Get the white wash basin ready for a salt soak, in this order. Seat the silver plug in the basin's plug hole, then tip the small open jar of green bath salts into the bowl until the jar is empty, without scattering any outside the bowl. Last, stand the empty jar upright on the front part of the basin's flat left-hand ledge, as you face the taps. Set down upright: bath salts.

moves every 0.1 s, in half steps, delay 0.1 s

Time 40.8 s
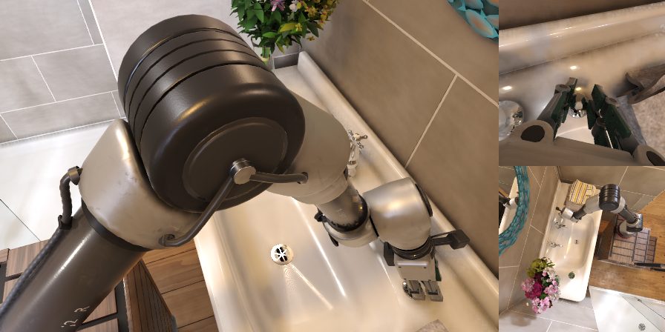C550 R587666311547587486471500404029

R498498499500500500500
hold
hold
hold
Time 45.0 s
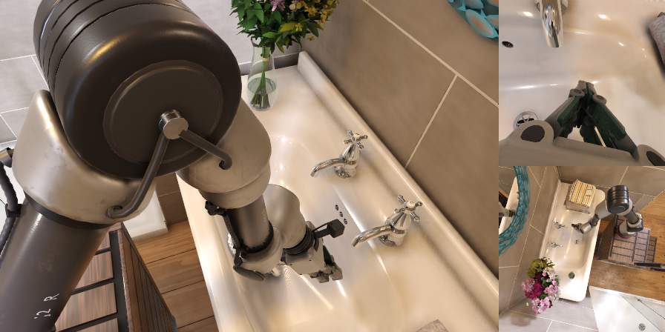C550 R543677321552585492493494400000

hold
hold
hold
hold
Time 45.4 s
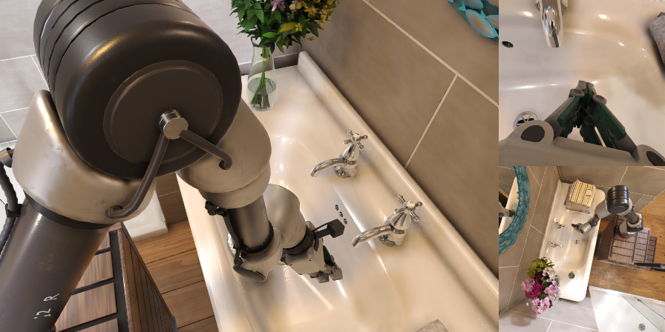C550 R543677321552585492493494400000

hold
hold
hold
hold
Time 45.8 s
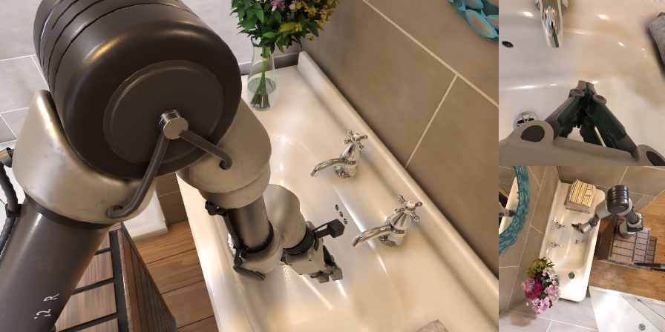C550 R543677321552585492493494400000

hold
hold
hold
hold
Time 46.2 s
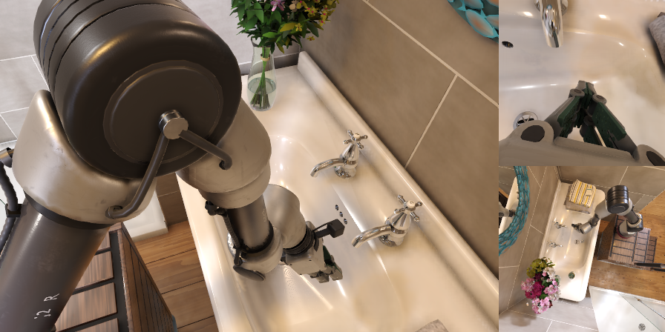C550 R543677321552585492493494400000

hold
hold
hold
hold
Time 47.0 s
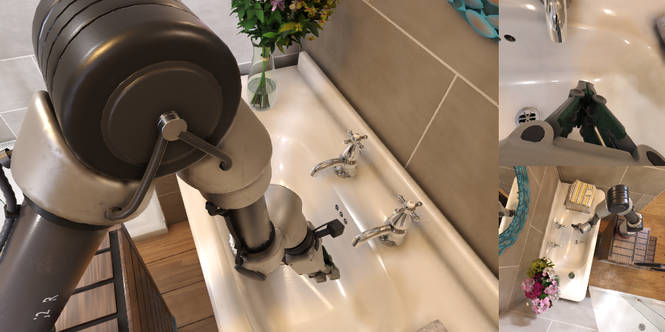C550 R540679322546589495500494400000

R466518510504470533500
R463518511506468536513
R462520512511468537500
R462520512514468534505
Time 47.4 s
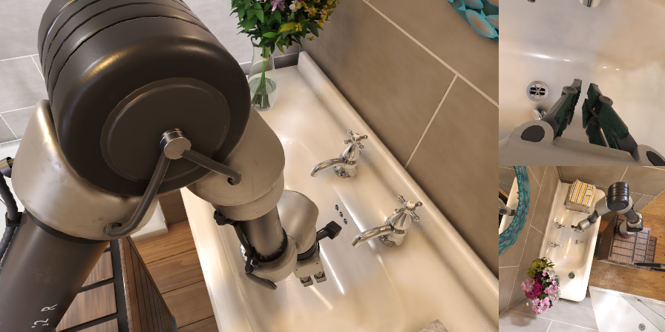C550 R534683324526597505520500402014

R463518511518468532500
R466516510520470528504
R465518512523472528500
R465520512527472528504
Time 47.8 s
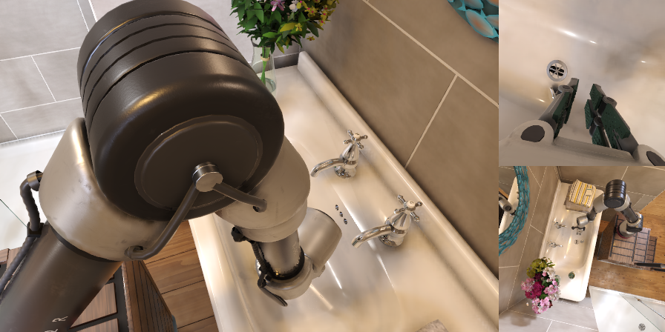C550 R527687326501598521540519410023

R465518512531472526500
R463516511534474525504
R465516512536478522500
R468514511535482519500
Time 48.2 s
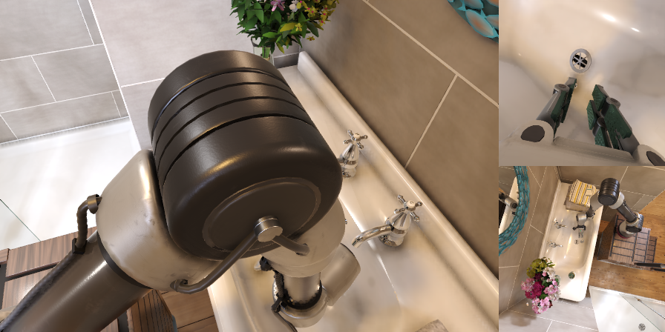C550 R519692329475587543550550429032

R476510509528486515500
R484506504520492510500
R490502501511496504500
R496500500
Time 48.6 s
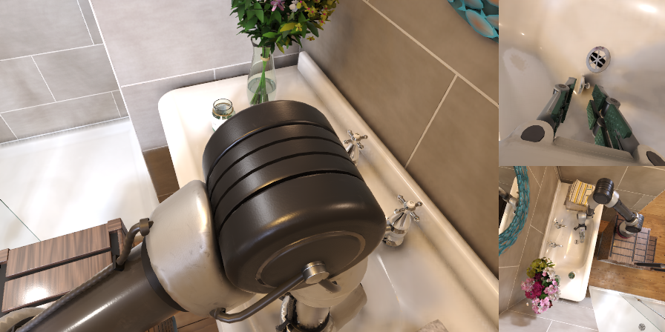C550 R515694330465577554550564442032

hold
hold
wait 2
R496502507501498498497
R493510512502494497493
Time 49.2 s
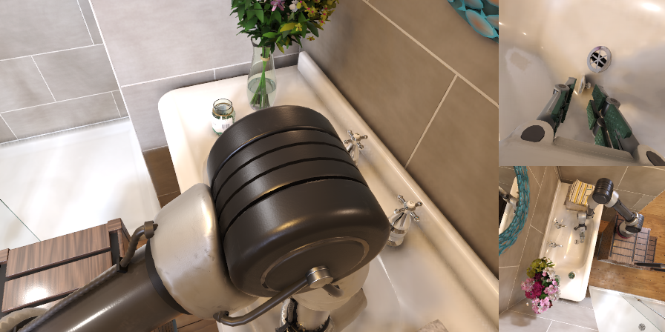C550 R515694331465576554551564443032

R490518520504490493500
R488524523504490493500
R489520519503494495500
R491514511
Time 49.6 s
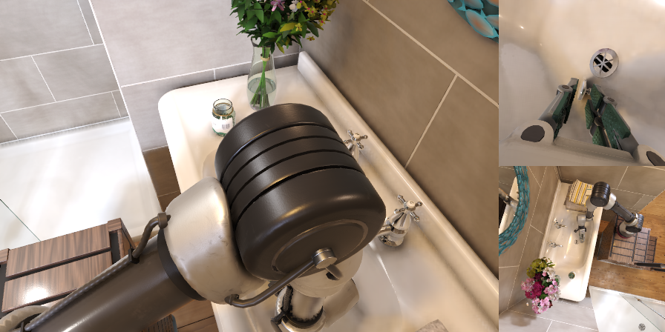C550 R513698335464576554556564447025

R494506506
hold
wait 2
R498496499500500500475
hold
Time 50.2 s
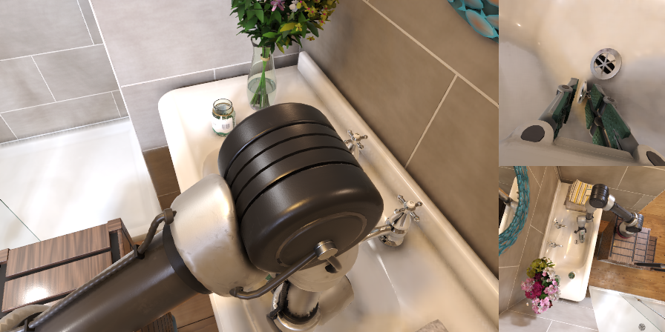C550 R512700336465576554557563448025

hold
hold
R499498502
hold
hold
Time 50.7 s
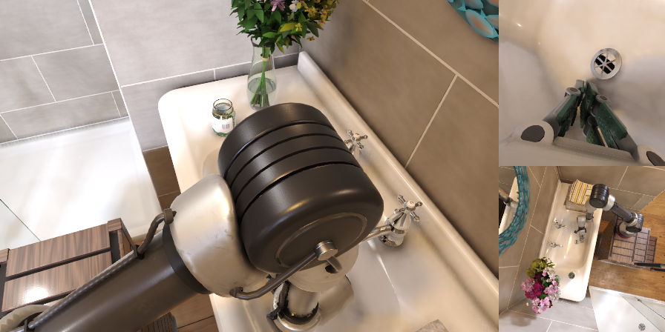C550 R512700336465576554557563448007

hold
R498492499
R499482497
R505470496493502491500
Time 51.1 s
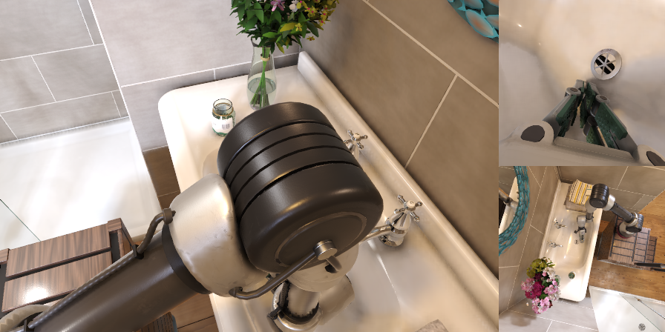C550 R512699336465576554557563448006

R513464498482504480500
R518464501472504469500
R522472502466504463500
R522478502463504461500
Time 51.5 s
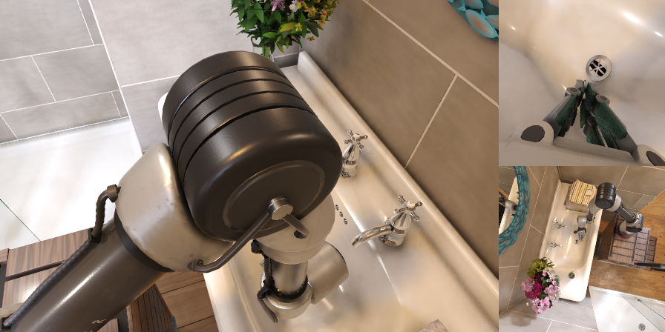C550 R516692335482590540566541437006

R522480502460504462500
R522484502459506464500
R521490501462506466500
R521494503465506469500
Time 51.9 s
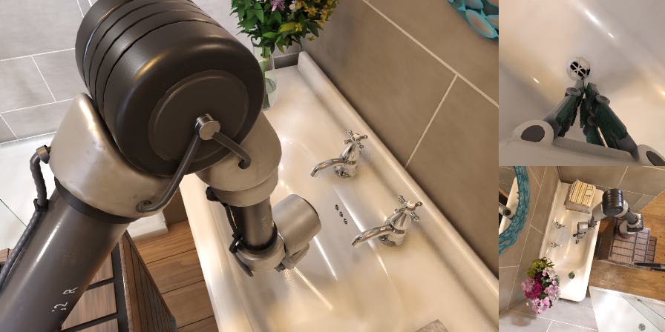C550 R521690336508599513569504428006

R521500501461506472500
R521506501455508470500
R516512500452512471500
R521516501452514471500
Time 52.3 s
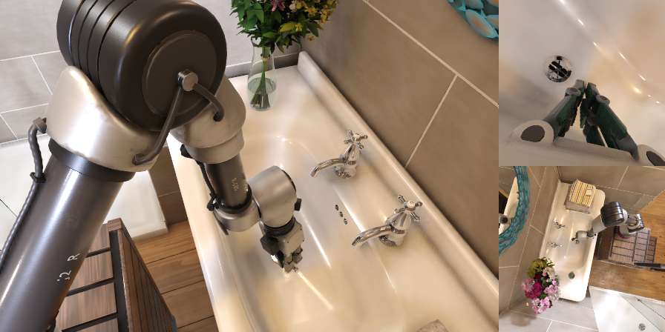C550 R526691336526596487564473428006

R521518501453516474500
R518518501454518475500
R516516500458520477500
R514514499463520480500
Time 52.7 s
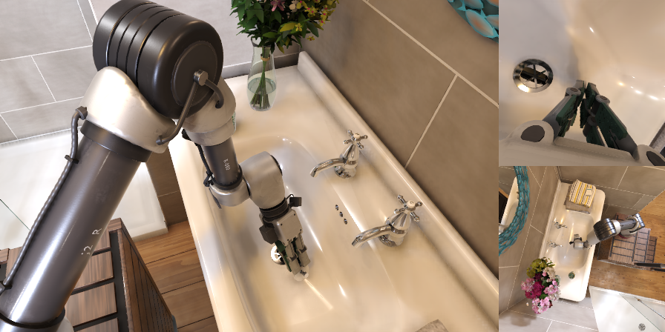C550 R530695336538580454547440435006

R509510501473518486500
R504508500484512492500
R501502498491506495500
hold
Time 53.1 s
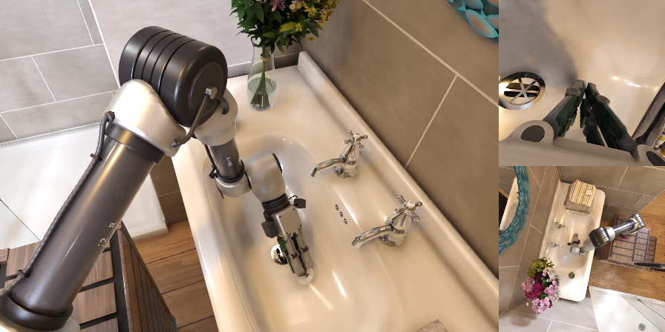C550 R532698336538567436534426442006

hold
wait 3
R499498497
hold
R499498497
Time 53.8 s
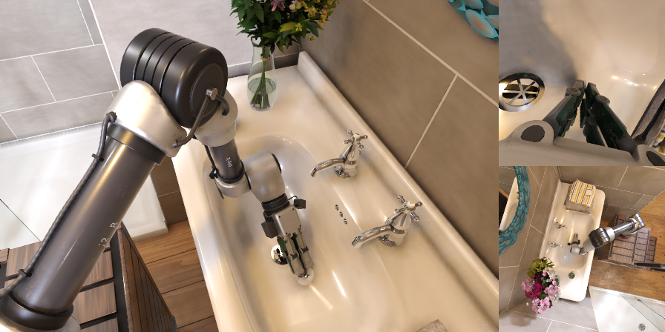C550 R532698336538567436534426443006

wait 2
R501506498
R500514500
R498516499
R498510499500500500514
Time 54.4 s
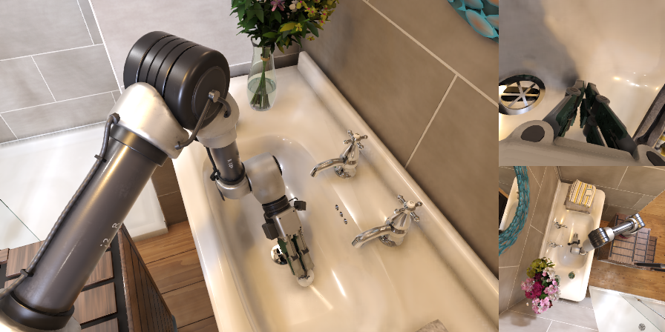C550 R532700336538567436534426443006

R499504497
hold
hold
hold
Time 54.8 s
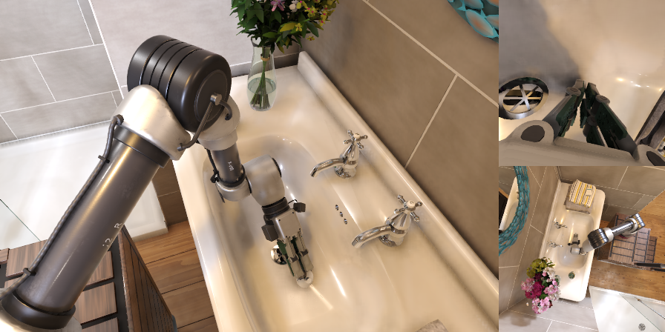C550 R532702335538567436534425443008

hold
R497494501
R494488506
R490478513503500499500
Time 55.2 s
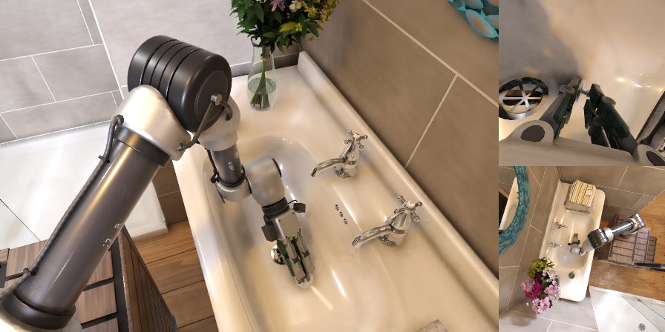C550 R532702335538567436534425443021

R483468520511504490500
R477462523520510479500
R476466516531516472500
R479474508537522469500
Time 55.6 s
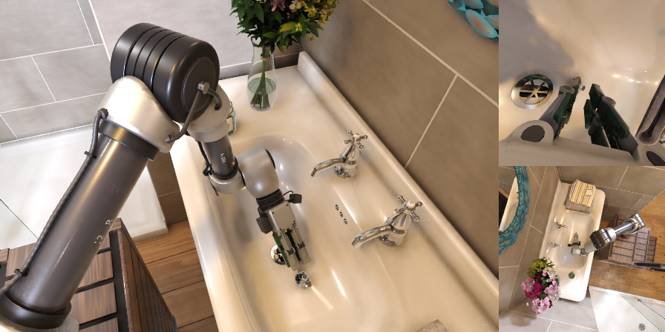C550 R529696340541568440527428436021

R479480504542526469500
R480484502544528473500
R480488502547530477500
R480490502546532481504
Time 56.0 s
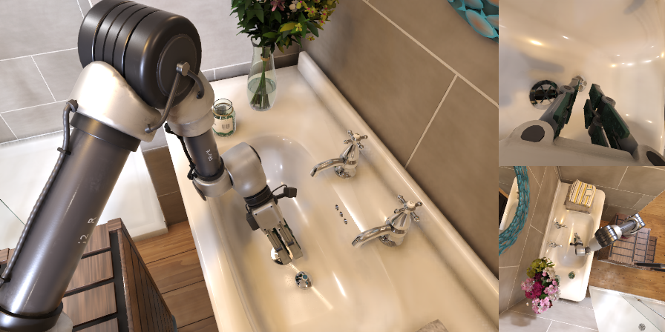C550 R524692341548575455495451413021

R478492501544534485500
R478496501545536487506
R477498503543536491500
R480498502538534495505
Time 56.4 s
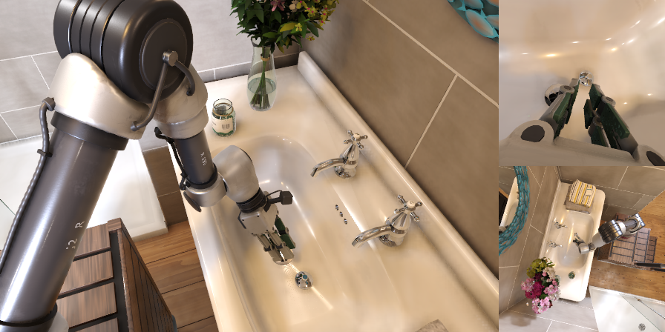C550 R520691342547583469468483407026

R484498500527526498500
R491498499517516499500
R496498500507508500500
hold
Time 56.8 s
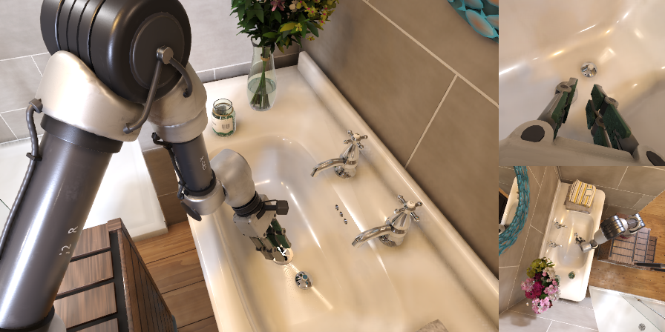C550 R517691343544586476453499412028

hold
hold
R505500491500498500500
R515504483500494500500
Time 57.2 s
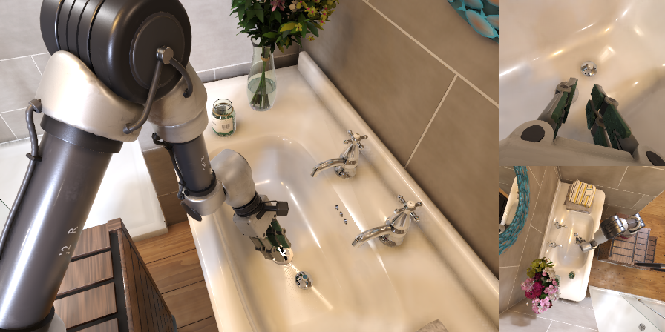C550 R517691343544587476452500412028

R529512471500490500500
R543518460500488500500
R552524456500490500500
R556524461500492500500
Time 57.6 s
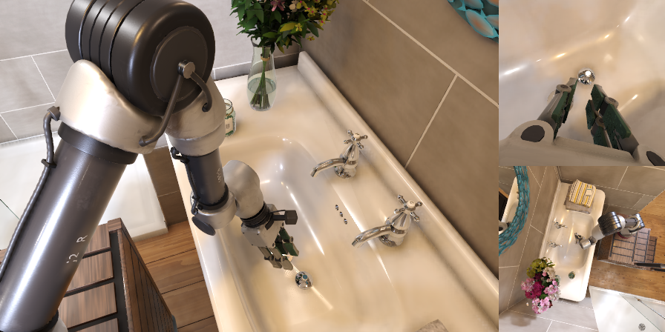C550 R525695336545586479459499409028

R554524469502494501500
R547520477
R534514483
R522508490501500498500
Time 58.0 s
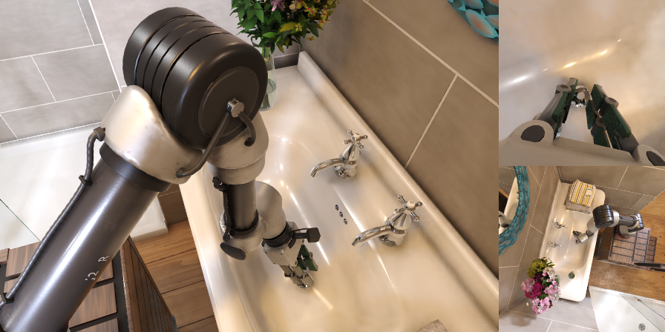C550 R535700330545587481462499408028

R510502495
hold
hold
hold
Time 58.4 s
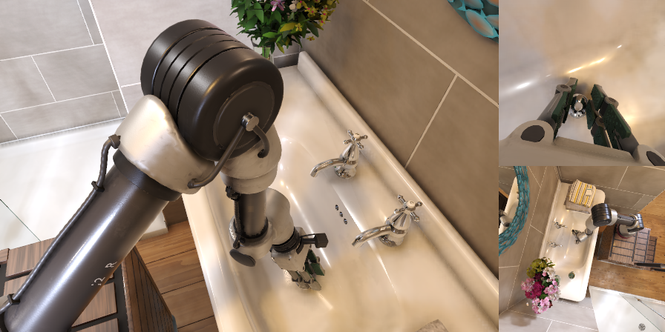C550 R538701329546587481462500408028

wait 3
R499498502
hold
R497496501
hold
R498496499500500500473
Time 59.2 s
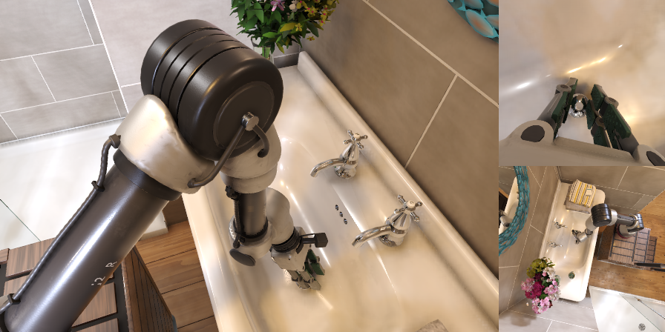C550 R538701329546587481462500408028

hold
hold
hold
hold
hold
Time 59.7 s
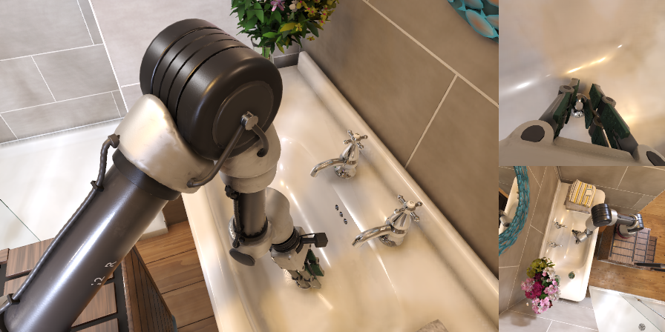C550 R538701329546587481462500408014

R497496501
R495486501
R489474503500496500500
R484454504500484500500
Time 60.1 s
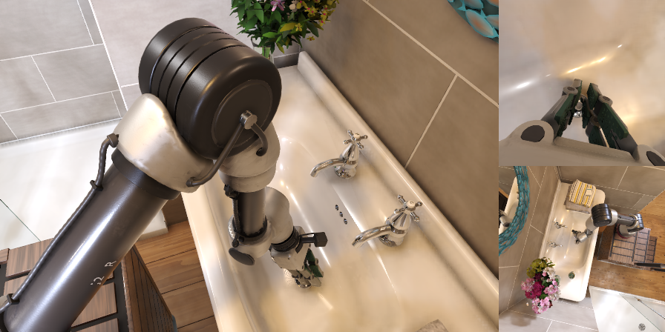C550 R537700330546587481462500408013

R482440503500470500500
R484442500502458501500
R488452497502452501500
R489460496500452500500
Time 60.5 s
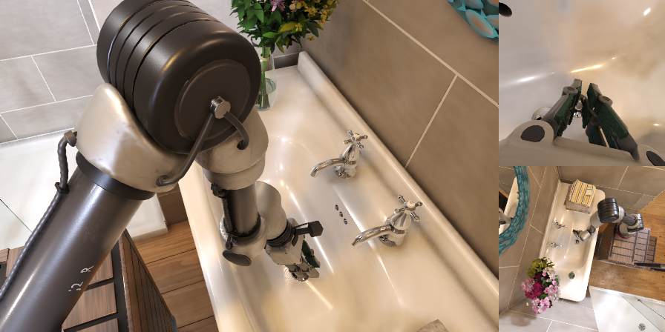C550 R534690330549587491481500402013

R491466495500456500500
R495474497500466500500
R497484498500478500500
R498492499500490500500
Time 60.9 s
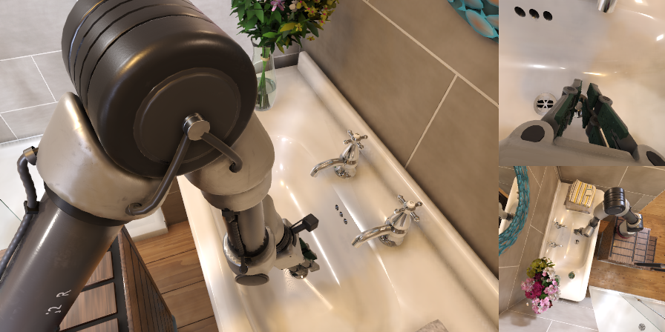C550 R532683330550587506512500401013

R499496497500496500500
R500496500
hold
hold
